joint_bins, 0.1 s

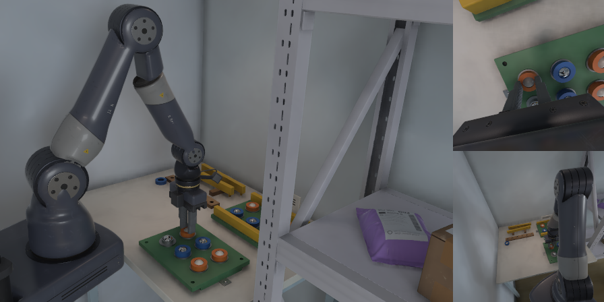R joints 25 36 115 0 28 -7, 358 -140 848, 1 -1 -100, -31 -95 0, 27. Torso joints 514. Base. Camera -501 -753 1481, 81 47 -36, 52 -85 5

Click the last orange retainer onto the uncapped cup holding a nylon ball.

122 122 126 128 137 133 120 128 128 128 128
